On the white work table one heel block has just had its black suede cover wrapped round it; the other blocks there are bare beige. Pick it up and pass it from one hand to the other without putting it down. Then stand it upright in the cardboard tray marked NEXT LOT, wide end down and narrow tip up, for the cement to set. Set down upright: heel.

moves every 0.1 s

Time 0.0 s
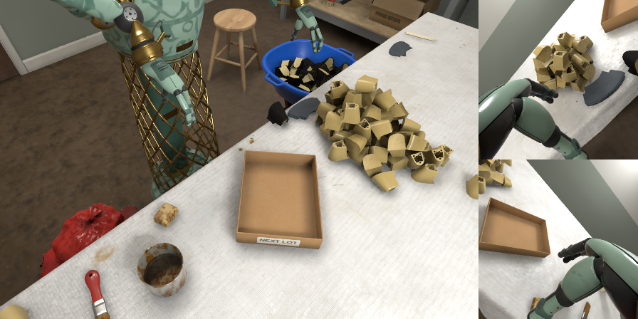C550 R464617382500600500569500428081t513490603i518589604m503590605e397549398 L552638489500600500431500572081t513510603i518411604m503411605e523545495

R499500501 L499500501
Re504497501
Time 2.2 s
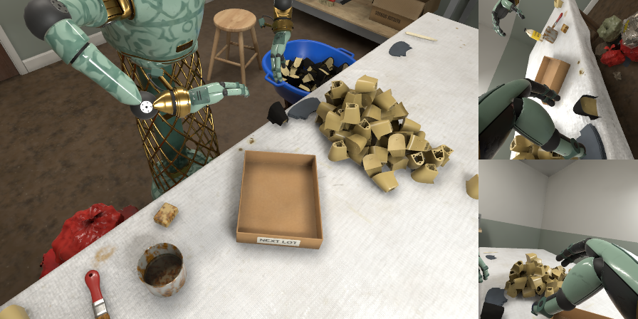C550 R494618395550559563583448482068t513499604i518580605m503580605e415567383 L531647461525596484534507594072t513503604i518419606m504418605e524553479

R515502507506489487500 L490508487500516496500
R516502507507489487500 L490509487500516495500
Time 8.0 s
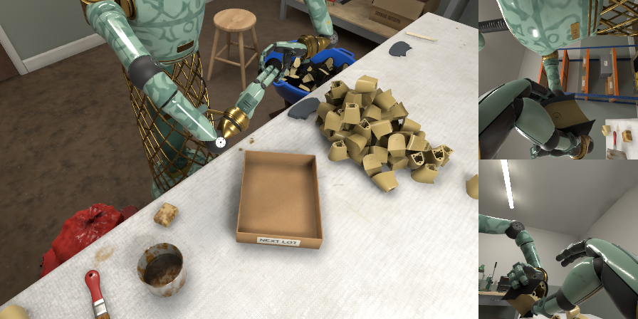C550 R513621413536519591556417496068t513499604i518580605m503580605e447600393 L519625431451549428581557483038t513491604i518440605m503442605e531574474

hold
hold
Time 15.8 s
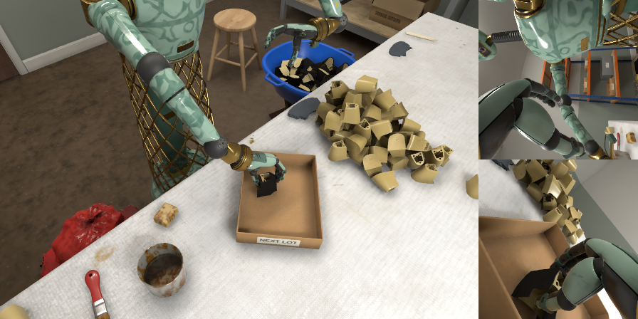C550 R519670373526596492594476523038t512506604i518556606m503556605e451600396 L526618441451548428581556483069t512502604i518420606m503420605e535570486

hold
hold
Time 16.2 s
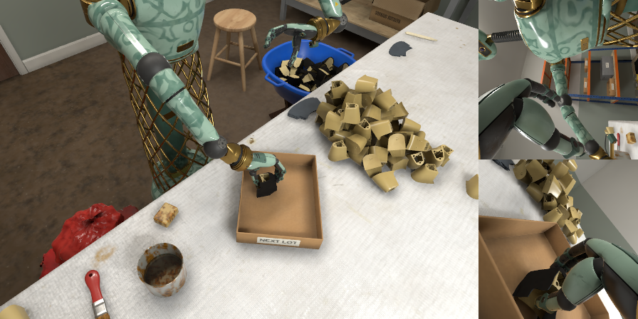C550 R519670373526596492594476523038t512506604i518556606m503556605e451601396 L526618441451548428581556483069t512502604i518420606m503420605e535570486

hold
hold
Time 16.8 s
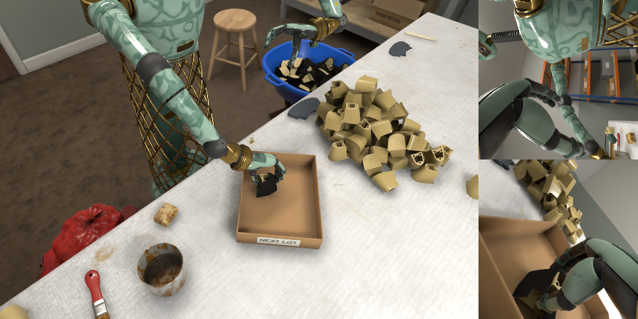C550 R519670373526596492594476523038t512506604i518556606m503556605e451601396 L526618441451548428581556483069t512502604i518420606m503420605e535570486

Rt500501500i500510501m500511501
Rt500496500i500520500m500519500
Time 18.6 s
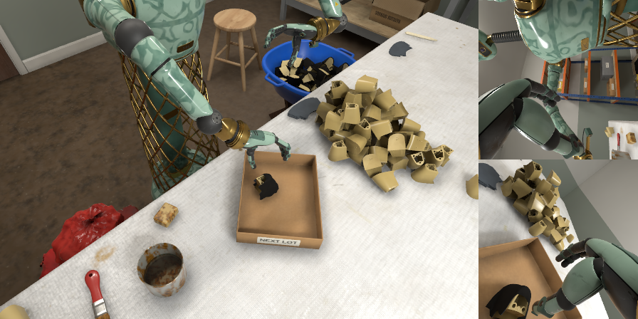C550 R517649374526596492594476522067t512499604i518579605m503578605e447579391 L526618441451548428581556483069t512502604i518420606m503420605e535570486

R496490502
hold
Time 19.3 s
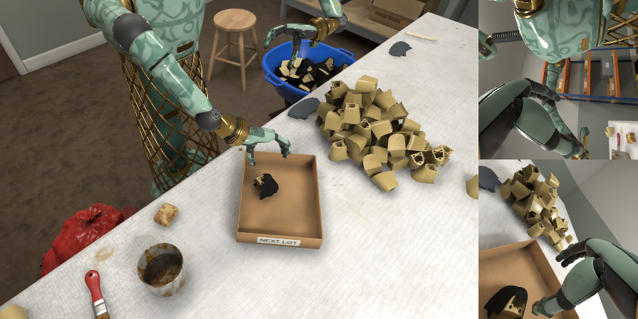C550 R517648374526596493594476522067t512499604i518579605m503578605e447577391 L526618441451548428581556483069t512502604i518420606m503420605e535570486

hold
R494513502497498497500t500502500i500499500m500498500
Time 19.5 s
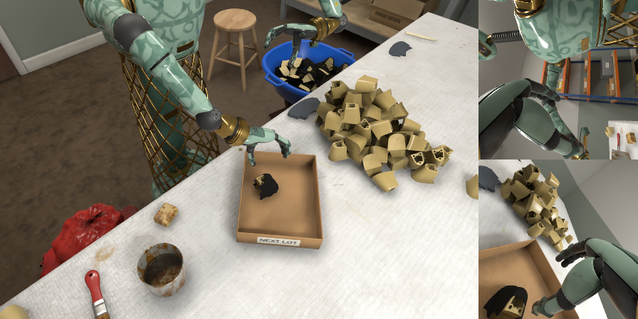C550 R517649374526596492594476522067t512499604i518579605m503578605e447577391 L526618441451548428581556483069t512502604i518420606m503420605e535570486

R491526503494496494500t501503500m500499500
R491529501493496492500t501506500i500497500m500498500
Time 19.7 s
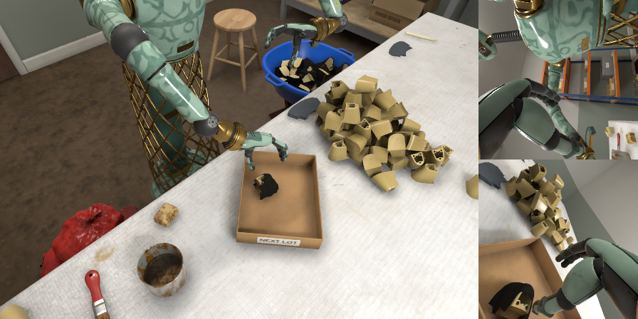C550 R516654374531595489593473527064t512501604i518578605m503577605e444583388 L526618441451548428581556483069t512502604i518420606m503420605e535570486

R494529499493496492500t500502500i500499500
R498529499493496493500t500506500i500496500m500497500
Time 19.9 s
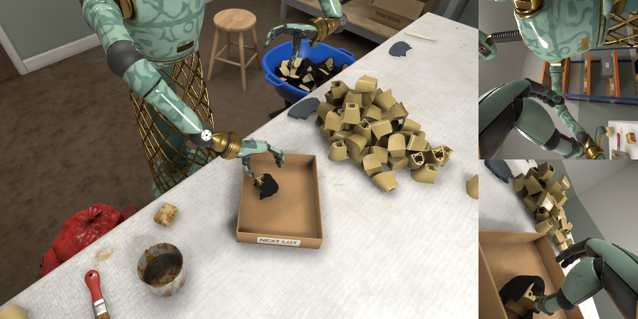C550 R515661373537592485590469531061t513504604i517577605m503577605e441591387 L526618441451548428581556483069t512502604i518420606m503420605e535570486

R501528499493496493500t500499500i500499500m500499500
R504523499493496493500
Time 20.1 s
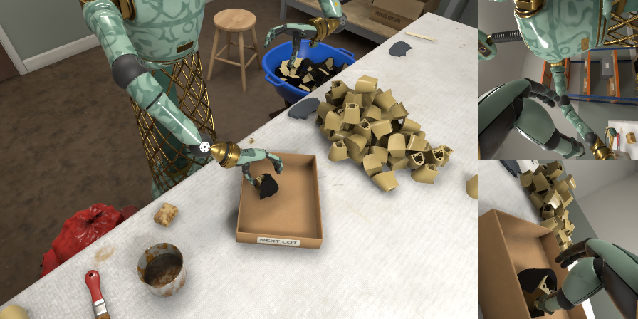C550 R516667373542589482587466535057t513505605i517575605m503575605e442599389 L526618441451549428581556483069t512502604i518420606m503420605e535570486

R504517500493496493500
R501508501
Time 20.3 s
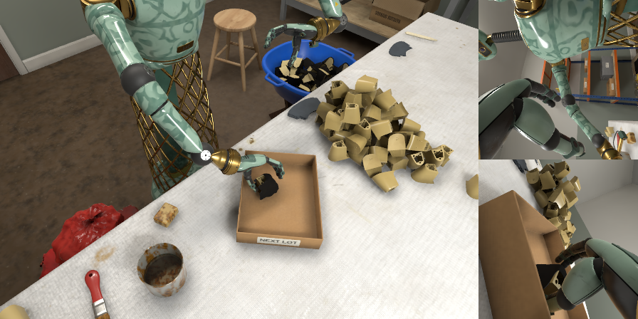C550 R517671372547586478584464540060t513503605i517575605m503575605e443605392 L526618441451548428581556483069t512502604i518420606m503420605e535570486

R498501502499499498500
hold
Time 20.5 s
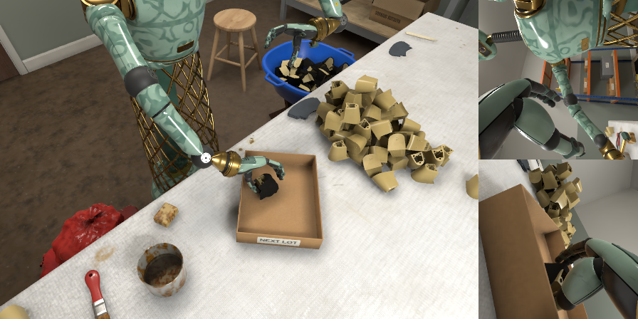C550 R518672372549585478583463541060t513503604i517575605m503576605e444607393 L526618441451548428581556483069t512502604i518420606m503420605e535570486

hold
hold
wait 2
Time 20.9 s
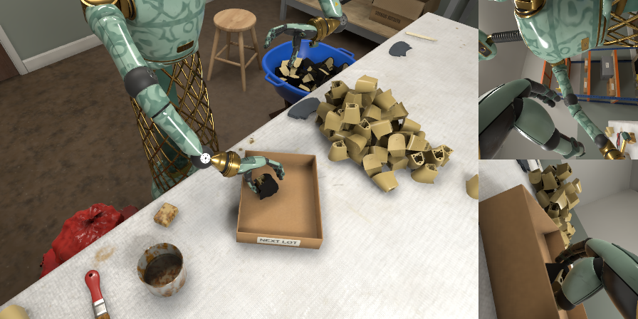C550 R518672372549585478583463541060t513503604i517575605m503576605e444607393 L526618441451548428581556483069t512502604i518420606m503420605e535570486

R497497502
hold
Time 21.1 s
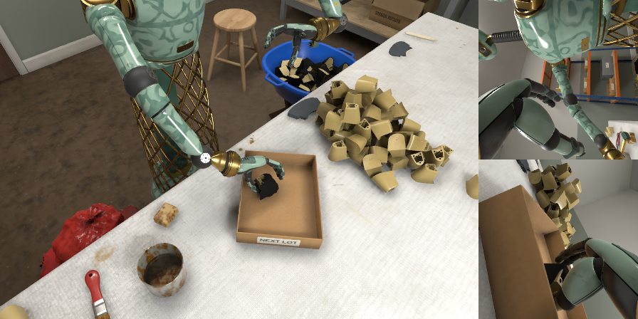C550 R518672372549585478583463541060t513503604i517575605m503576605e444607392 L526618441451548428581556483069t512502604i518420606m503420605e535570486

R497498502
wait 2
Rt500505500i500496500m500495500
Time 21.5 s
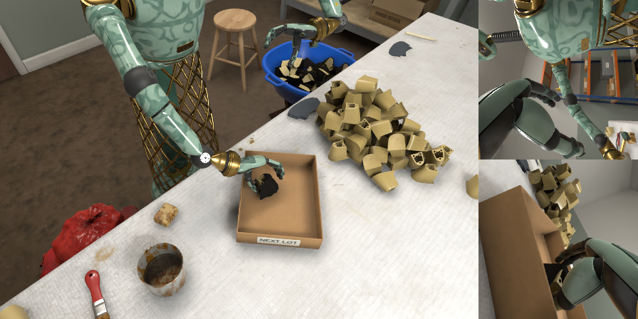C550 R518672372549585478583463541060t513503604i517575605m503576605e443606392 L526618441451548428581556483069t512502604i518420606m503420605e535570486

hold
Rt500505500i500496500m500495500
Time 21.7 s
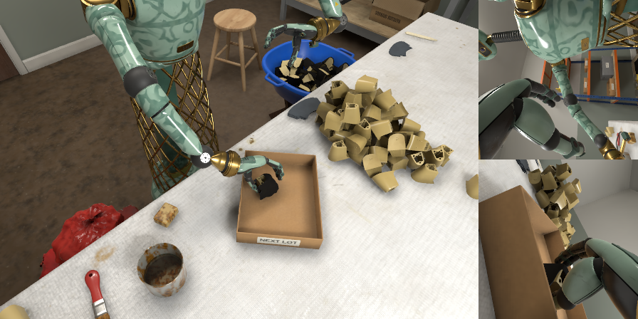C550 R518672372549585478583463541054t513506605i517573605m503572605e443606392 L526618441451548428581556483069t512502604i518420606m503420605e535570486

Rt500505500i500495500m500495500
Rt500504500m500495500
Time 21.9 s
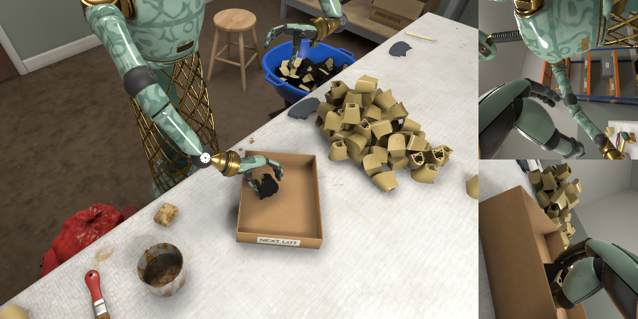C550 R518672372549585478583463541049t513508605i517570605m503570605e443606392 L526618441451548428581556483069t512502604i518420606m503420605e535570486

Rt500504500i500495500m500495500
Rt500504500i500495500m500495500
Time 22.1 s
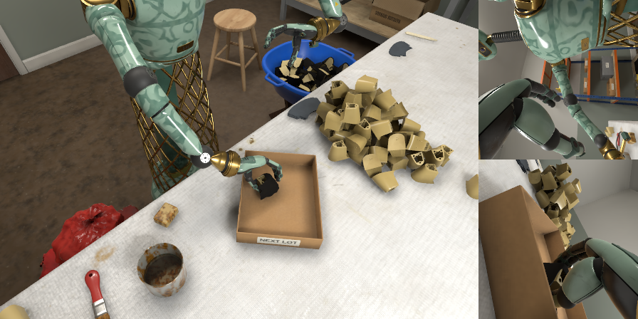C550 R518672372549585478583463541043t513511605i517567605m503566605e443606392 L526618441451548428581556483069t512502604i518420606m503420605e535570486

Rt500504500i500495500m500495500
Rt500504500i500495500m500495500
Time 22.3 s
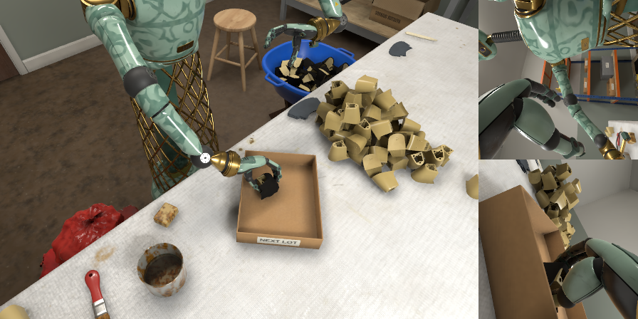C550 R518672372549585478583463541039t513512605i517565606m503563605e443606392 L526618441451548428581556483069t512502604i518420606m503420605e535570486

Rt500499500i500495500m500495500
Ri500494500m500495500
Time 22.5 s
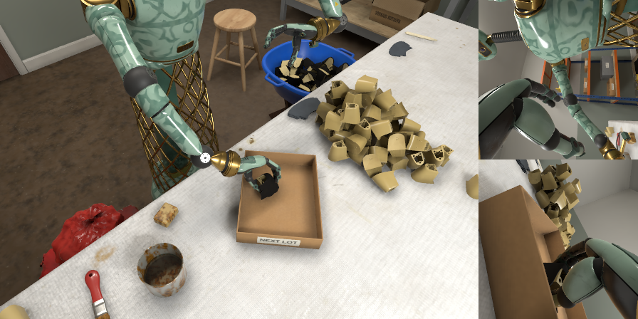C550 R518672372549585478583463541039t513511605i517564606m503560605e443606392 L526618441451548428581556483069t512502604i518420606m503420605e535570486

Ri500494500m500495500
Ri500499500m500495500
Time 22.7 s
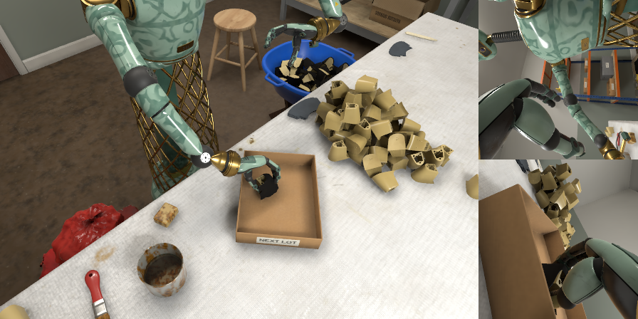C550 R518671372549585478583463541038t513509605i517562606m503558605e443606392 L526618441451548428581556483069t512502604i518420606m503420605e535570486

R497499502m500495500
Rm500494500
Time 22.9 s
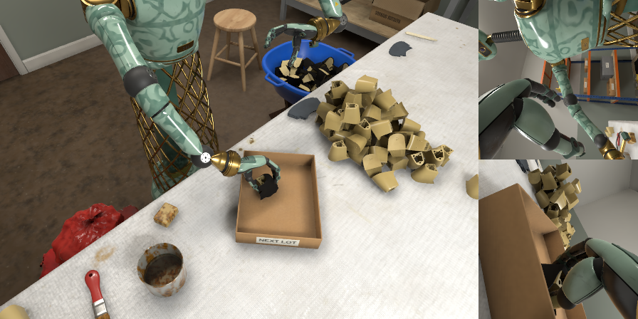C550 R518671372549585478583463541038t513509605i517562606m503557606e444606392 L526618441451548428581556483069t512502604i518420606m503420605e535570486

Rm500493499
Rm500492499
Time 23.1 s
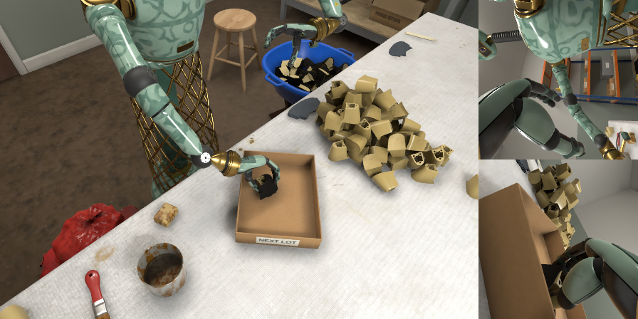C550 R518672372549585478583463541038t513508605i517562606m503556607e444606392 L526618441451548428581556483069t512502604i518420606m503420605e535570486

Rt500506500i500495499m501496498
Rt500509500i500494499m501496498
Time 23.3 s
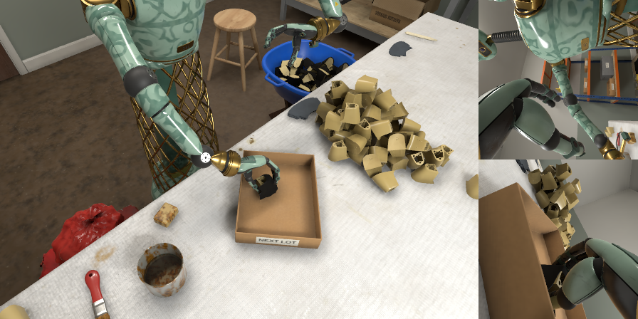C550 R518671372549585478583463541038t513508605i517561606m503555607e444606392 L526618441451548428581556483069t512502604i518420606m503420605e535570486

hold
hold
Rt500508499
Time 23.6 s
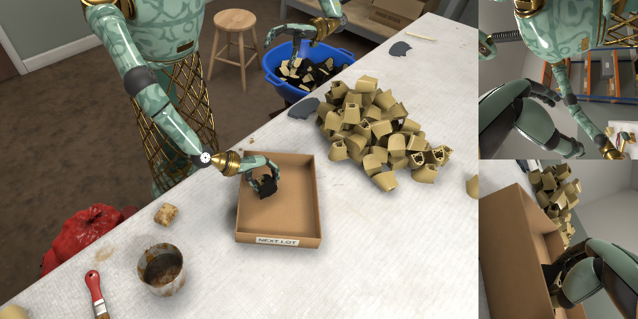C550 R518671372549585478583463541037t513509605i518560605m503556606e443606392 L526618441451548428581556483069t512502604i518420606m503420605e535570486

hold
hold
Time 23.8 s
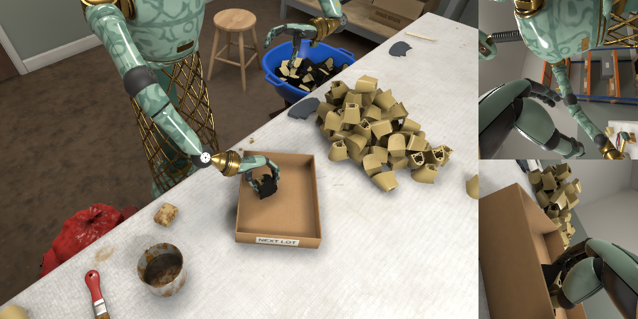C550 R518672372549585478583463541037t513509604i518560605m503556606e444606392 L526618441451548428581556483069t512502604i518420606m503420605e535570486

Ri500495499
hold
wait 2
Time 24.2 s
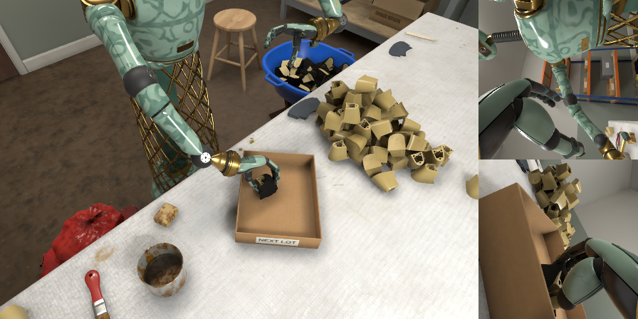C550 R518672372549585478583463541037t513509604i518560605m503556606e444606392 L526618441451548428581556483069t512502604i518420606m503420605e535570486

R497498502500501501500
R497496502501503502500
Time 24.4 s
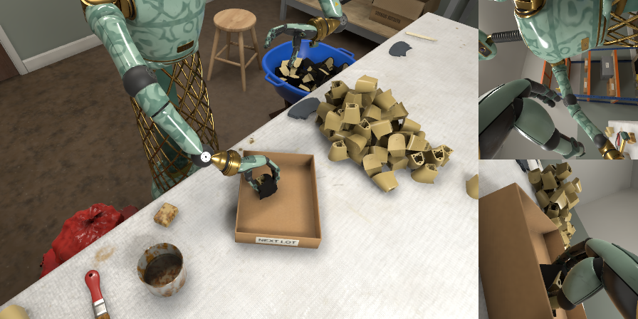C550 R518671372548585478584463541037t513509604i518560605m503556606e443606392 L526618441451548428581556483069t512502604i518420606m503420605e535570486

R498493502502505503500
R499491503502507505500
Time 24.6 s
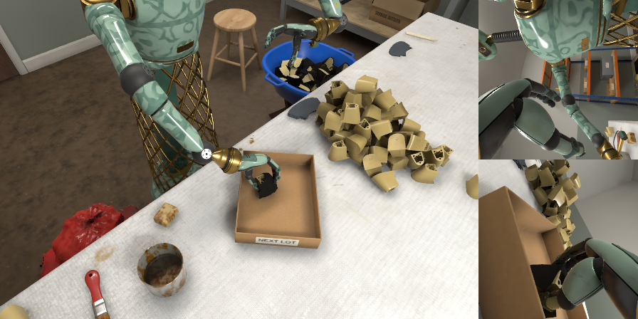C550 R518670372544587477587465535037t513509604i518560605m503555606e443604391 L526618441451548428581556483069t512502604i518420606m503420605e535570486

R499490503503508506500
R500490503504508507500
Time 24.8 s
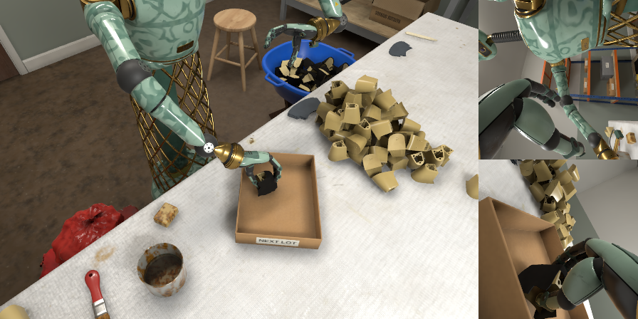C550 R518668372538590477591469529037t513509604i518560605m503555606e442600389 L526618441451548428581556483069t512502604i518420606m503420605e535570486

R500491503503509507500
R500491504503509506500
